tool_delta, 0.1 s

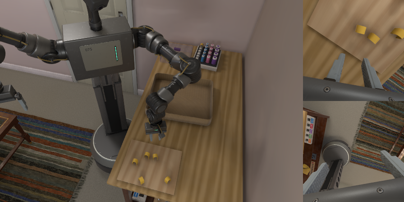R -590 723 575, 0 100 0, -96 0 -29, 110. L 28 1065 654, 1 100 -7, -99 0 -14, 36. Base. Camera 1194, 0 75 66, 100 -1 0

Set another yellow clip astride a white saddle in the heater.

R500500500 L530551503499497517500 B500500500
